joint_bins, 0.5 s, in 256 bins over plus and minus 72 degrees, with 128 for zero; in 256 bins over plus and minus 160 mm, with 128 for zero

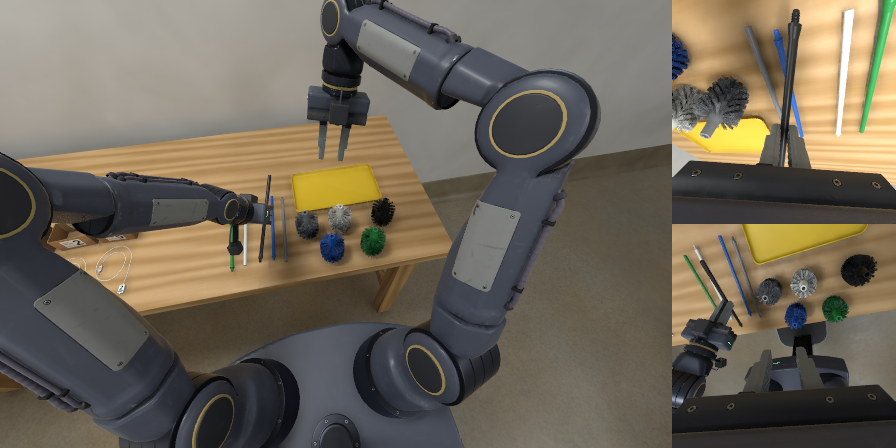R joints -13 31 13 66 -10 99 -144, 465 -90 1166, -21 18 -96, -17 -97 -15, 30. L joints -18 29 -9 117 -26 11 13, 489 100 948, 43 -24 -87, 34 94 -9, 9. Torso joints 531. Camera 43 -14 1533, 55 -11 -83, -20 -98 0

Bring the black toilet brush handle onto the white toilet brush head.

125 153 132 99 136 138 130 69 134 118 131 148 118 89 115 0 128
